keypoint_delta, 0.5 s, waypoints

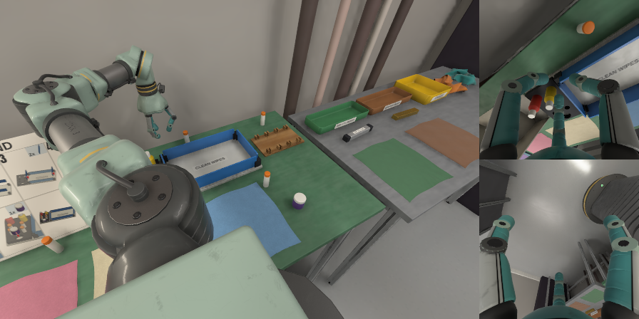R 466 277 -442, 0 100 0, -47 0 88, 142, tips 0 -82 147, 71 41 147, -71 41 147. L -286 485 635, 0 100 0, 92 0 38, 39, tips 0 27 146, 24 -14 146, -23 -14 147. Base. Head 62 45. Camera 618, 0 71 71, 100 0 0

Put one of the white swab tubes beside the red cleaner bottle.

R500501500501499500501499500 L558524568507500492492500509t500500500i500500500m500500500 B500500500
